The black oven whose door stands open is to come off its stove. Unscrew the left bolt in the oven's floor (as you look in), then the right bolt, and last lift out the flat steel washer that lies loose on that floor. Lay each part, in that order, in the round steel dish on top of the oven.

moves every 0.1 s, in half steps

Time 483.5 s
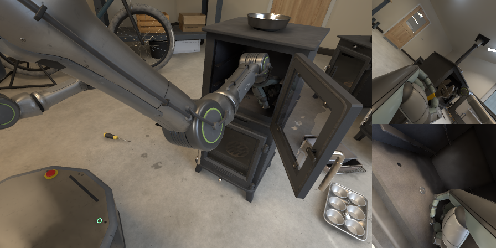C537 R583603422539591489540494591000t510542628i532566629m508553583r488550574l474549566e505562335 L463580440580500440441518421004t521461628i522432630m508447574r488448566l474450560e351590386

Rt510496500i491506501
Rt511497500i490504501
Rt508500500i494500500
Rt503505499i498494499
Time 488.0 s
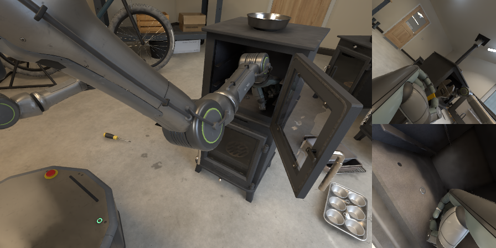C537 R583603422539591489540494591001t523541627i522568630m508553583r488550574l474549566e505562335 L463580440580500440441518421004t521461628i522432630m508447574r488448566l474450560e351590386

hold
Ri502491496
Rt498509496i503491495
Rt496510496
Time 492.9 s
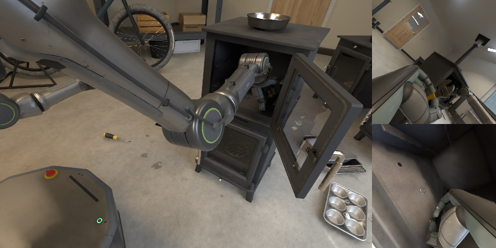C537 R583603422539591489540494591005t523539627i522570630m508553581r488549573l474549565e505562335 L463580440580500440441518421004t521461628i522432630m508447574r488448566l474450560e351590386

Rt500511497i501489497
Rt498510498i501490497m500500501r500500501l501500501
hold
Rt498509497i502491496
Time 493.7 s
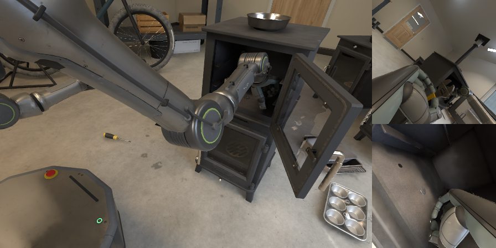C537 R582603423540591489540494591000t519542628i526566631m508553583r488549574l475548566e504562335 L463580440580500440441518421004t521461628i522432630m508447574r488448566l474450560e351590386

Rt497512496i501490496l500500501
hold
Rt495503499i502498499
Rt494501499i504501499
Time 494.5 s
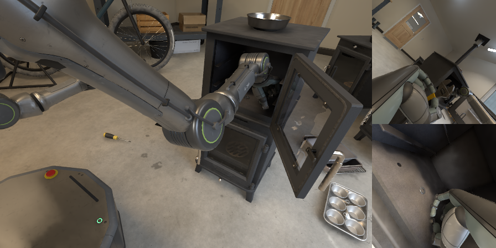C537 R583603423539591489540494591003t513540628i530569630m508553583r488549575l474548567e505562335 L463580440580500440441518421004t521461628i522432630m508447574r488448566l474450560e351590386

Rt511497500i490505501
Rt508500500i493500500 Lt504476486i505524482
R498496499t504505499i498495499
Rt501510497i501490497
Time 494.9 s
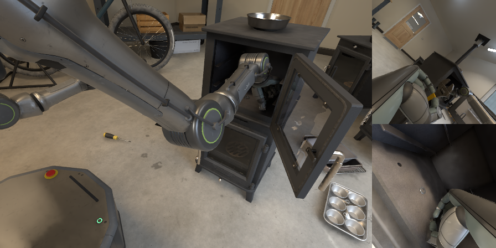C537 R583603422539591489540494591002t523540627i522569630m508553583r488549575l474548567e504562335 L463580440580500440441518421004t522461629i522432630m508447574r488448566l474450560e351590386

Rt501511497i502489497
Rt498509497
hold
Rt497509496i502491495
Rt497510496
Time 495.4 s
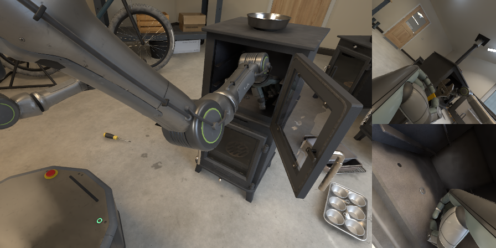C537 R583603422540591489540494591000t522542628i523567631m508553583r488549575l474548567e504562335 L463580439580500440441518421004t522461629i522432630m508447574r488448566l474450560e351590386

Rt496510496i503491495
Rt496511496i503490495
hold
Rt498512496i500490496
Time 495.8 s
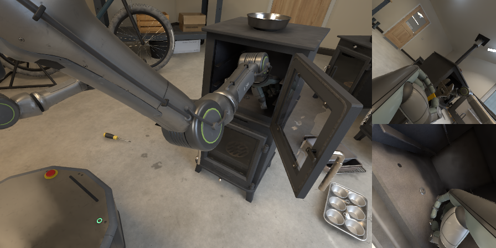C537 R583603422540591489540494591000t517542628i528565631m508553583r488549575l474548567e504562335 L463580439580500440441518421004t522461629i522432630m508447574r488448566l474450560e351590386

hold
Rt494502499i502500500
Rt493500499i503503500
Rt495499499i502504500
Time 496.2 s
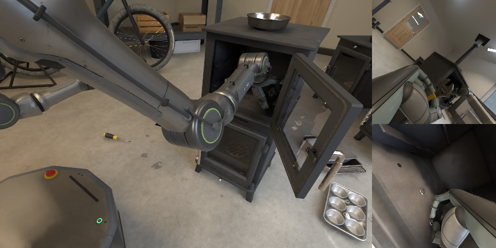C537 R583603422540591489540493591000t511543628i531564630m508553583r488549575l474548567e504562335 L463580440580500440441518421004t522461629i522432630m508447574r488448566l474450560e351590386

Rt502496499i499506500
Rt508495500i494507501
Rt512496500i490506501
Rt510498500i492502501
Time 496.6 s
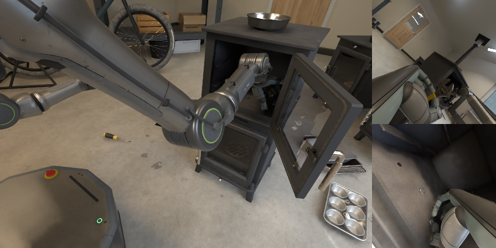C537 R583603422539591489540494591006t518539628i525571631m508553583r488549575l474548567e505562335 L463580440580500440441518421004t522461629i522432630m508447574r488448566l474450560e351590386

Rt505503499i496497499
Rt502508498i500491498
Rt501511497i502489496
Rt499509498i502491497
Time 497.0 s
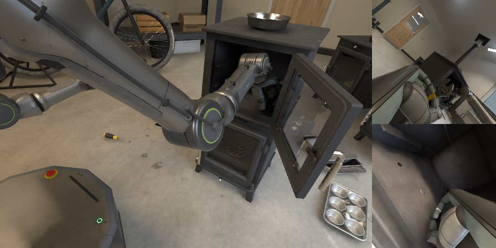C537 R583603422540591489540494591001t523541628i522567630m508553583r488549575l474548567e504562335 L463580439580500440441518421004t522461629i522432630m508447574r488448566l474450560e351590386

Rt498509497
Ri502491496
Rt497509496
Rt496510496i502491495
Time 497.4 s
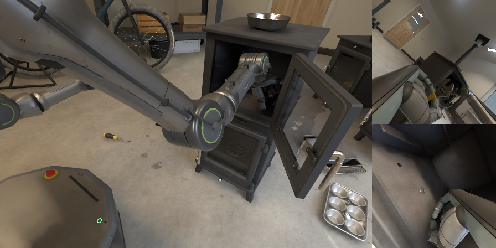C537 R583603422539591489540494591000t521542628i523567631m508553583r488549575l474548567e504562335 L463580439580500440441518421004t522461629i522432630m508447574r488448566l474450560e351590386

Rt496511496i502490495
Rt496511496i502490495 Lt502476486
Rt498511496i502490495
Rt499512496
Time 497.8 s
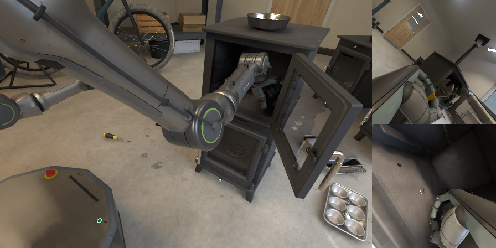C537 R583603422539591489540494591000t516543629i530565631m508553583r488549575l474548567e504562335 L463580439580500440441518421004t522461629i522432630m508447574r488448566l474450560e351590386

Rt495503499i502499500
Rt494500499i503502500
Rt495498499i504505501
Rt499497499i501506501
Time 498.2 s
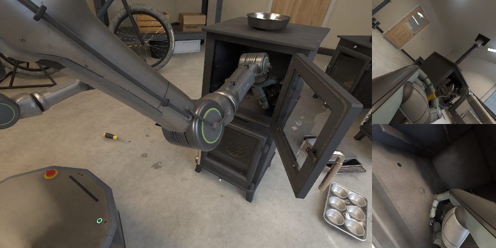C537 R583603422540591489540493591000t510543628i532565629m508553583r488549575l474548567e504562335 L463580440580500440441517421004t522461629i522432630m508447574r488448566l474450560e351590386

Rt506495500i496507501
Rt511496500i491506501
Rt512497500i491504501
Rt507500500i494499500
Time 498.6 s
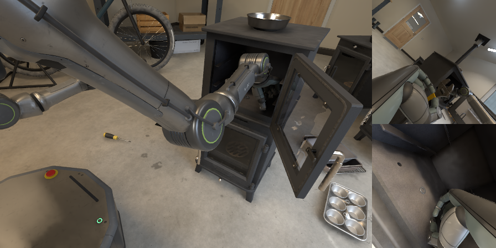C537 R583603422539591489540494591006t522538628i523572631m508553583r488549575l474548567e505562335 L463580440580500440441518421004t522461629i522432630m508447574r488448566l474450560e351590386

Rt503506498i499494498
Rt500511497i501489497
Rt498510497i501490496
Ri501491497
Rt498509497i502491496
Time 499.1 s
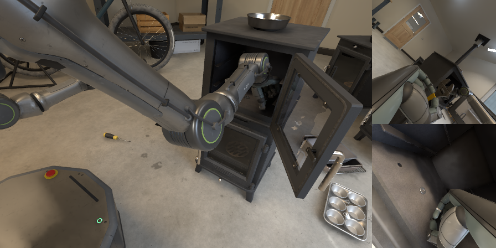C537 R583603423540591489540494591001t522541628i522567631m508553583r488549575l474548567e504562335 L463580440580500440441518421004t522461629i522432630m508447574r488448566l474450560e351590386

Rt498509497
Rt497510496i503491495
Rt496511496i503491495
Rt496511496i503490496
